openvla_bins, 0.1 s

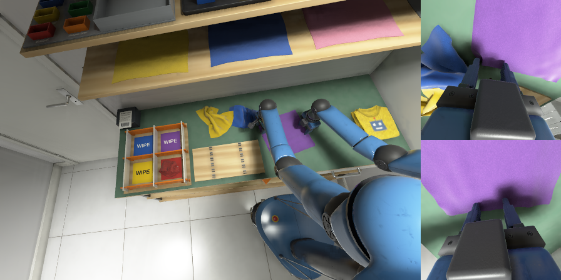R 526 -67 1083, 11 37 92, -34 -86 39, 52. L 291 -70 1103, 11 38 92, 38 84 -39, 50. Base. Camera 1044, -11 -38 -92

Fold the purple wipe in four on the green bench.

128 128 128 128 128 128 140 133 133 120 128 128 128 142 128 128 128
